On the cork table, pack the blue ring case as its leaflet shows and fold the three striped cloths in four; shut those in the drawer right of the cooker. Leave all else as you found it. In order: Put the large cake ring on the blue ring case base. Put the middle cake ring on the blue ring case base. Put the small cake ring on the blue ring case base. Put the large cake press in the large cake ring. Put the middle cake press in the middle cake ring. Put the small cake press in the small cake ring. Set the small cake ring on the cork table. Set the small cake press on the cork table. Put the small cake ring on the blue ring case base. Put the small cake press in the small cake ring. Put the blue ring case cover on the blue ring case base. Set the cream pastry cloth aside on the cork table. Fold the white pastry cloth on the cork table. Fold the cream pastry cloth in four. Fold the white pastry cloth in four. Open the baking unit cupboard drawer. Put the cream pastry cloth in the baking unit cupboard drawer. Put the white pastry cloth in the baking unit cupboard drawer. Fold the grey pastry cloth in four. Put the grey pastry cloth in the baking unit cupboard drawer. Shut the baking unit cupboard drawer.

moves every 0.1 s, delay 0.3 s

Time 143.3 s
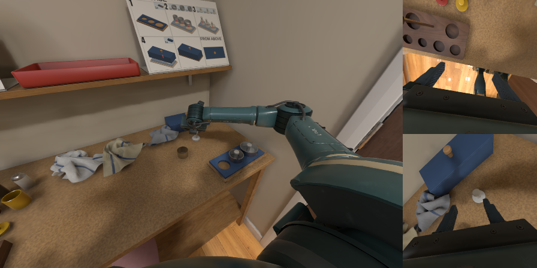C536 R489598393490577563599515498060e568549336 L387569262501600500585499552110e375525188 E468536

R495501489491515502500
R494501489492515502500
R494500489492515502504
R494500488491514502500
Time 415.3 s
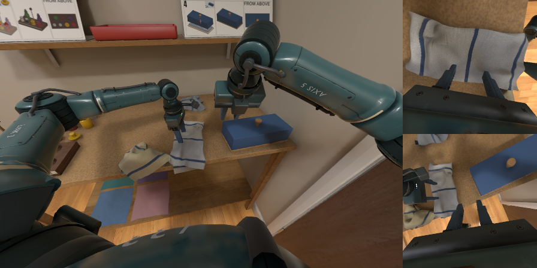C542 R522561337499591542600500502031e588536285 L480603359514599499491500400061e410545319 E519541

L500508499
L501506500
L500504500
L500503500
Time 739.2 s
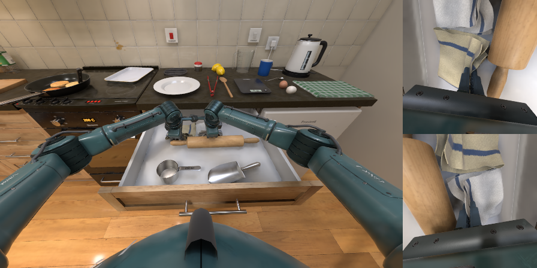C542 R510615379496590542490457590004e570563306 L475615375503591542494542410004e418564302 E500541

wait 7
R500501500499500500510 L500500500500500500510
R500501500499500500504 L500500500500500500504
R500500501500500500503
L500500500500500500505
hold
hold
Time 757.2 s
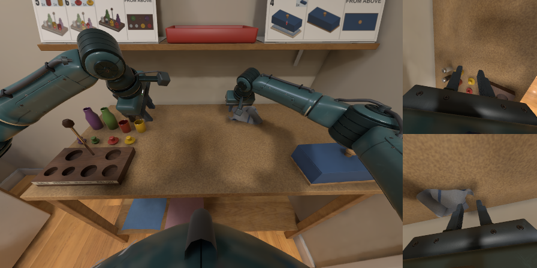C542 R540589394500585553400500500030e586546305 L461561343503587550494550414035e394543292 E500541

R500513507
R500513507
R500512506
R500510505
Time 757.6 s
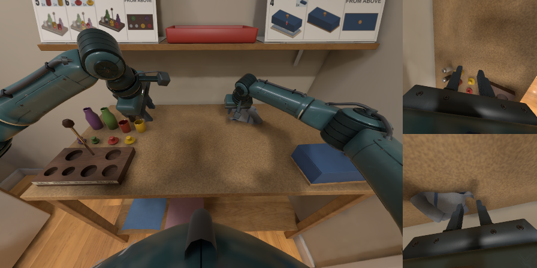C542 R540595397500585553400500500030e583548306 L461561343503587550494550414035e393543292 E500541

R500506503
R500504502
hold
R500501500
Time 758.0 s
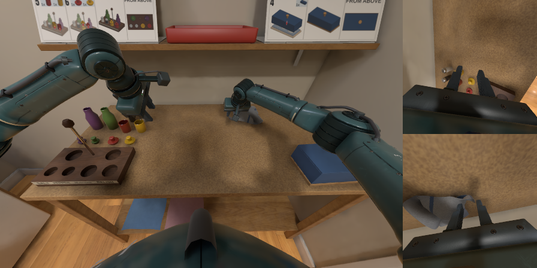C542 R540599399500585553400500500030e581550307 L461562343503587550494550414035e394543292 E500541

hold
hold
hold
R498502502500500500497
R496504504
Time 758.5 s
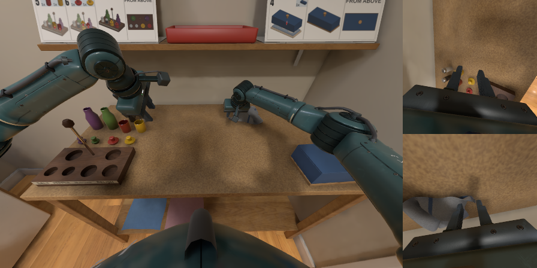C542 R540600400500585553400500500030e580551307 L461561343503587550494550414035e394543292 E500541

R495505505500500500497
R496505505
R498506504
R498506504
R500506505
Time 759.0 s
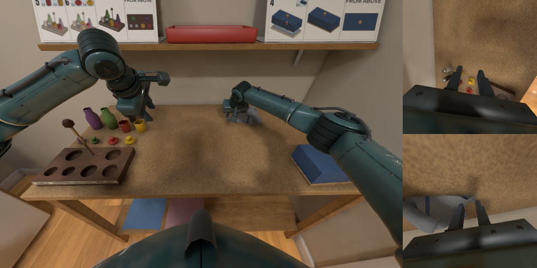C542 R539601401500585553400500500026e578551307 L461562343503587550494550414035e394543292 E500541

R500505505
R500506505
R500506505
R500506504
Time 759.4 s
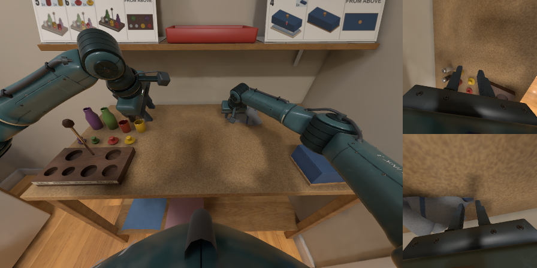C542 R538604403500585553400500500026e575552308 L461561343503587550494550414035e394543292 E500541

R500504503
R500503502
R500502502
hold
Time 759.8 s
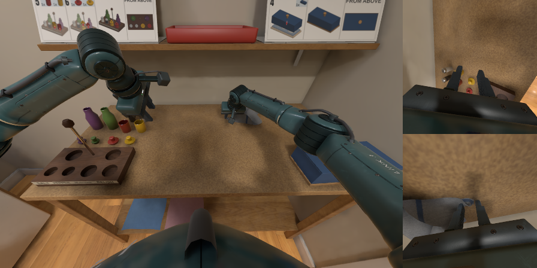C542 R538607405500585553400500500026e571553308 L461561343503587550494550414035e394543292 E500541

hold
R500497500
R500492500
R500490501
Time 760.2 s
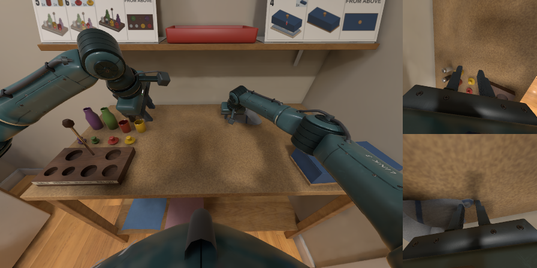C542 R538607406500585553400500500026e570554309 L461561343503587550494550414035e394543292 E500541

R499491501500500500497
R499493502
R499494503500500500497
R499496504
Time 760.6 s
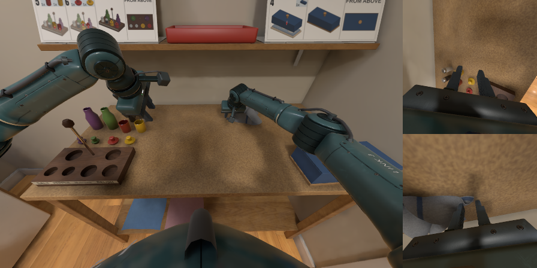C542 R538605406500585553400500500026e571552309 L461562343503587550494550414035e394543292 E500541

R499497504500500500497
R499498504
R499498503
R499499502
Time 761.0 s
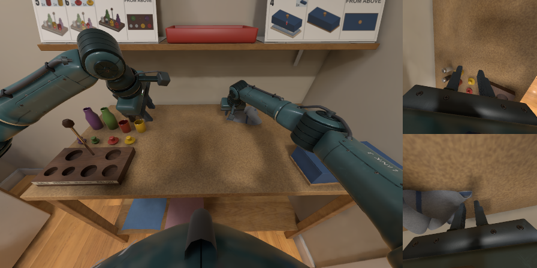C542 R538602407501585553400500500020e569551309 L461561343503587550494550414035e394543292 E500541

R500499501
hold
hold
hold
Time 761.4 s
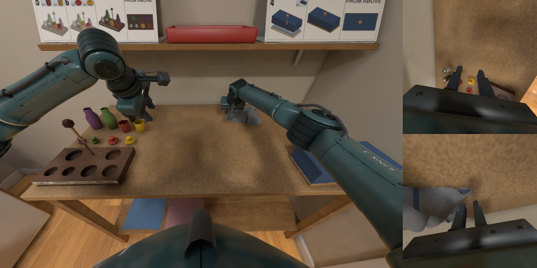C542 R537601408500585553400500500017e566550310 L461561343503587550494550414035e394543292 E500541

hold
R500504502500500500503
R499507503500500500504
R498509503
R499508503
R499508504
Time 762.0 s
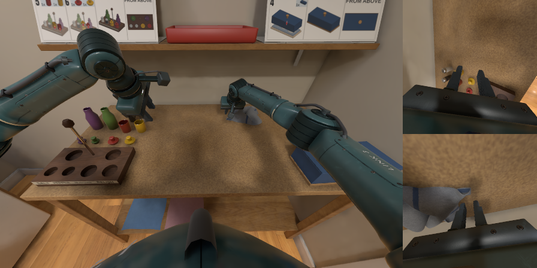C542 R538602409501585553400500500021e564551310 L461561343503587550494550414035e393543292 E500541

R498508504
R500506501500500500503
R502503498
R503501496
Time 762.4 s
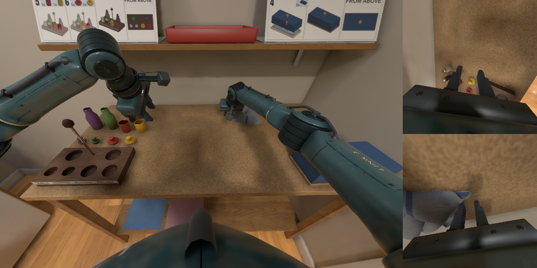C542 R537605410500585553400500500021e561552310 L461561343503587550494550414035e393543292 E500541

R502501495
R501502497
R501503499
R500504500
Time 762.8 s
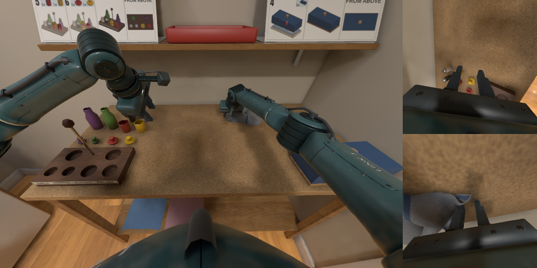C542 R537607409500585553400500500024e563553309 L461561343503587550494550414035e393543292 E500541

R499504499
hold
hold
hold
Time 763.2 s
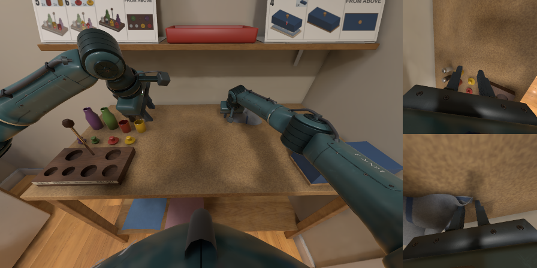C541 R538607409500585553400500500024e564554309 L461561343503587550494550414035e394543292 E500541

R500504499500500500496
hold
R499503499499500501496
hold
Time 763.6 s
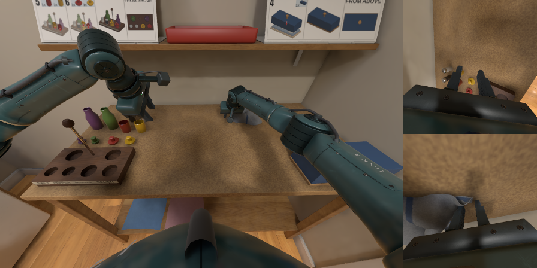C541 R538607409501585553400501500024e564554309 L461561343503587550494550414035e394543292 E500541

hold
hold
R498503500499500501497
hold
